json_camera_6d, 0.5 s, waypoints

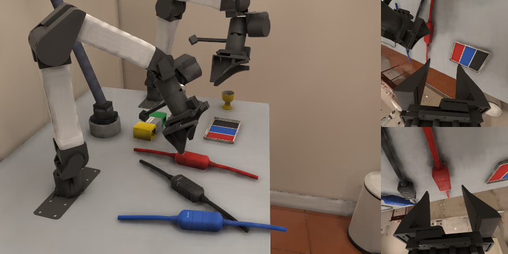R -16 45 941, 47 84 28, 32 -46 83, 75. L 74 -144 1039, -18 98 -1, 25 6 97, 62. Camera 1358, 2 -88 -48
{"right": {"position": [-0.016, 0.045, 0.941], "rotation": [-0.818, 0.303, 0.488, 0.325, -0.457, 0.828], "gripper": 0.075}, "left": {"position": [0.074, -0.144, 1.039], "rotation": [-0.952, -0.169, 0.256, 0.250, 0.060, 0.967], "gripper": 0.062}}

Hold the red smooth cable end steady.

{"right": {"position": [-0.007, 0.088, 0.951], "rotation": [-0.817, 0.279, 0.505, 0.360, -0.438, 0.824], "gripper": 0.045}, "left": {"position": [0.074, -0.144, 1.039], "rotation": [-0.951, -0.169, 0.257, 0.251, 0.059, 0.966], "gripper": 0.062}}
